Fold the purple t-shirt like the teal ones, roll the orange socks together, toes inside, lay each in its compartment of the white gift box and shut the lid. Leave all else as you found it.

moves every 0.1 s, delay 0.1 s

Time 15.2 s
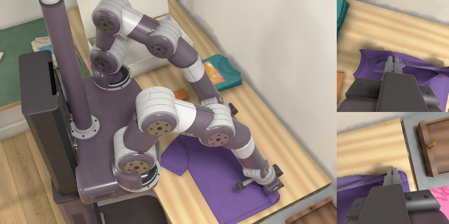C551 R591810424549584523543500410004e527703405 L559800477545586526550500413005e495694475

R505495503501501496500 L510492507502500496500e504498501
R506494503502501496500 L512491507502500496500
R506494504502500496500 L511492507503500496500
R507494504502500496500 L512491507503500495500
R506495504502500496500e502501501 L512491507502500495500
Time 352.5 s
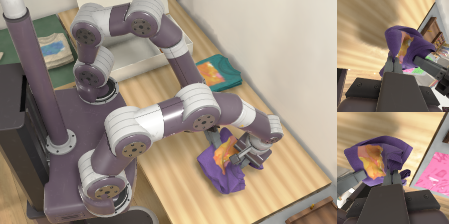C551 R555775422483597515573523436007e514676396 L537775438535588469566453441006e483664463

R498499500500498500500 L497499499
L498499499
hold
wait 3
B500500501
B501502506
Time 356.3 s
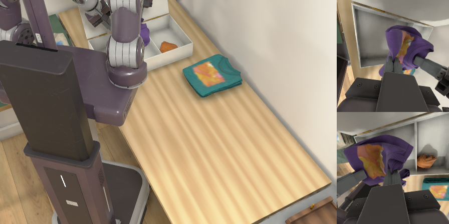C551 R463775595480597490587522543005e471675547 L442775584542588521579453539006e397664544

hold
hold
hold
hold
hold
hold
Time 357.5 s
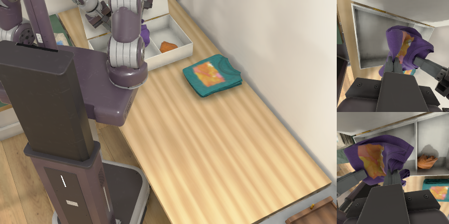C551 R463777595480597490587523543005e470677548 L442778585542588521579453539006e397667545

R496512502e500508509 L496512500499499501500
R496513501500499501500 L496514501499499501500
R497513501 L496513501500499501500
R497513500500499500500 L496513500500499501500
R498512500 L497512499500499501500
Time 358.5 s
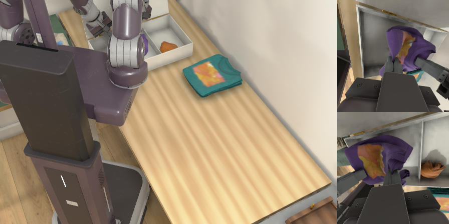C551 R461791596479597489586524545005e470686554 L440791586538591519581458541006e400676549

R500512499 L499512498
R500513499 L499513498499500502500
R500512499 L499512498499500502500
R501511499 L500511499
R501511499 L499511498499500502500
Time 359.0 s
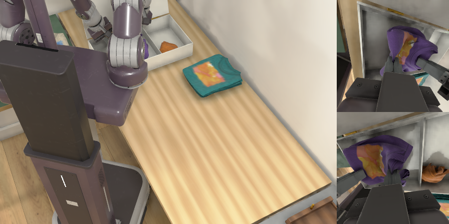C551 R461798596479597489586524544005e470691556 L440798585534592518582461543006e402682551

R501511499 L499511498
R501511500 L498510498499500502500
R501509500 L498509499499499502500
R500508499 L498509499499499502500
R501508500 L498509498499500502500
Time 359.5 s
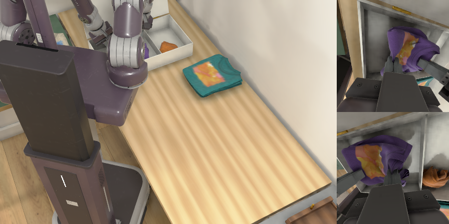C551 R462805597479597489586524544005e471696558 L439805585531594516583465544006e404687554

R501508500 L498508498
R501508500 L498508498500500502500
R501508500501500499500 L498508498499500502500
R501508500 L498507498499500502500
R502507500 L498507498499499502500
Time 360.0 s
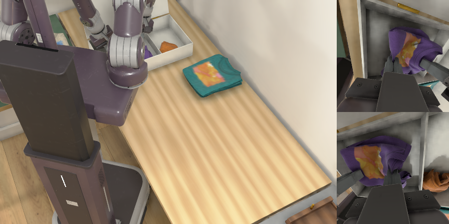C551 R463810597479597489587523544005e471700559 L438809584528595514584469544006e406690555

R502506500 L498507498
R501506500 L497506498499500502500
R501506500 L498505498
R501506500501500499500 L498506498499500502500
R501506499 L498506498
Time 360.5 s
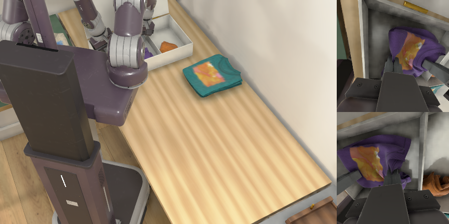C551 R464813598480597489587523544005e472703560 L437813584525596513585472544006e408692557

R501505499 L498505498500500501500
R501505500 L499505499500500501500
R500505500 L499506499499500502500
R500506500500499499500 L498506498
R501505500 L498505498499500501500
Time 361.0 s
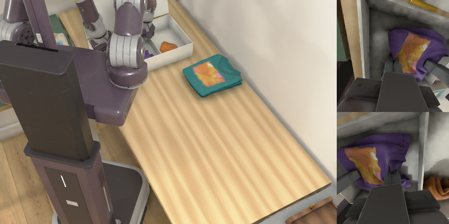C551 R464816598480598490587522544005e472706560 L437816584522597511586475545006e409695558

R501504500501500499500 L498504498500500501500
R501504499 L499504499500500501500
R500504499 L499504499500500501500
R500503499 L499504499499500501500
R500502499
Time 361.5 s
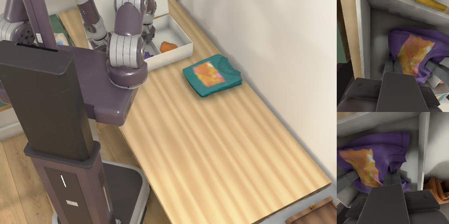C551 R465819598481598491587521545005e472708560 L436819584521597511586476545006e410697559

R500501499 L499502498
L499501498
hold
L500500499500500501500
hold
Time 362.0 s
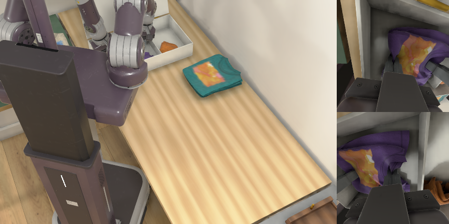C551 R465819598481598491587521545005e472709561 L436819583520597511586477545006e411697560

hold
R501500500500500499510 L498500498499500501510
R502500500501500499516 L497500497498500502514
R502500501501500498500 L497500497498500503500
R502500501501500497505 L497500497499500503505
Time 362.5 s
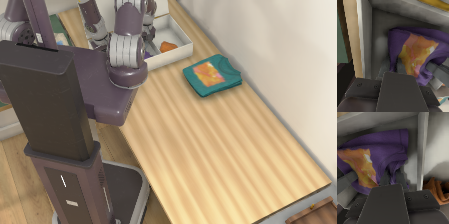C551 R465820598482598491587520545021e472709560 L436820583518598509587480545020e412697561

R502499501502499497500 L497500497499500503500
R502499500502500497504 L496499497498500503505
R502499500502500497500 L497499498498500503500
R502499501502500497504 L497500498499500503504
R503499501501500497500 L497500498499500503500
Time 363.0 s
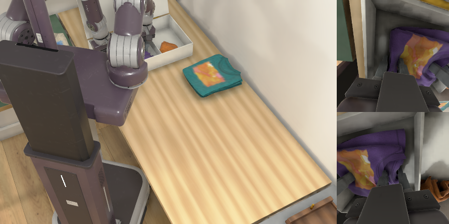C551 R467820599487599494588514546034e471708560 L434820582512599506588486545034e416695565

R502499500501500497504 L497499498499500503504
R502499500502500497500 L498499498499500503500
R502499500502500497504 L498499499498500503503
R501498500502500497500 L499498499498500503500
R501498501501500496500 L498499498499500503500
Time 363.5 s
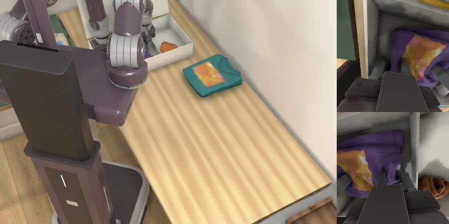C551 R468820600493600497589508546042e470707560 L433819582507600503589493546041e420694569

R501499500501500497500 L498500498
R500499499501500498500
R500497499 L499497499
R500495499500500499500 L499495499
R500492499 L499493499
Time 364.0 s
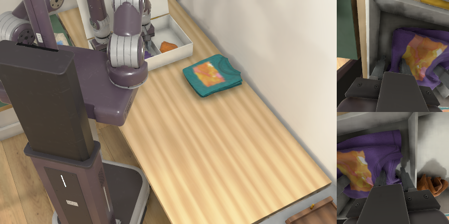C551 R469819600497600498589504546042e469706560 L433818582505600503589494546041e422693570

R499489499 L499490499
R499485499 L500486499
R500482499 L500483498499500500500
R500480500e500486495 L500480498e494484494
R500478499 L499478499e491482490
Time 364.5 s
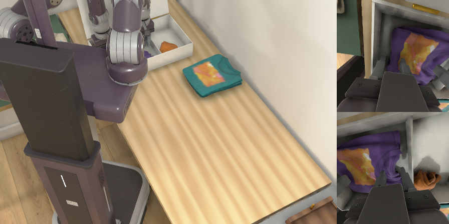C551 R468812600497600498589504546042e468700559 L433812581505600503589494546041e421687570

R499475498 L498476498
R500471500 L496465498
R500472500 L494459500
R499474499 L495466500
R499476499 L498475499
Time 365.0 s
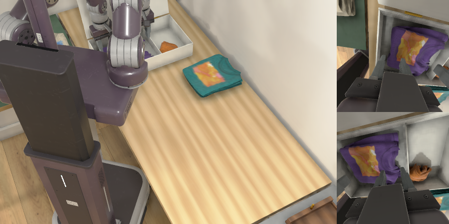C551 R469799600497600499589503546042e468691555 L432799581505600503589494546041e417677565

R500477500 L499478499
R500481499 L499481500
R500484499 L499485499
R499488499 L500489499
R499492499 L500492499
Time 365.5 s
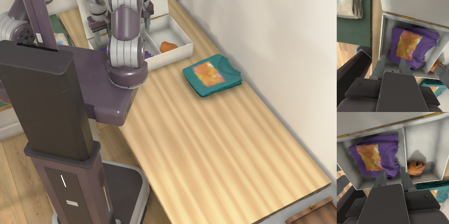C551 R468789600497600499589503546042e468683552 L432789581504600502589495546041e413668560

hold
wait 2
R500499499
hold
R502499500 L498498499
R504500502501500500493 L497496499
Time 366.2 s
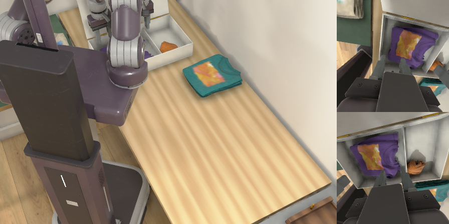C551 R468788600497600498589504546042e468682551 L432788581504600502589495546041e412666559

R507500505501500499500 L495494499500501500500
R510501507501500499493 L494492499500502501500
R513501509501500499500 L492490499500502501500
R514501510501500499493 L490489498500503501500
R515502510501500498500 L488489498499503501500
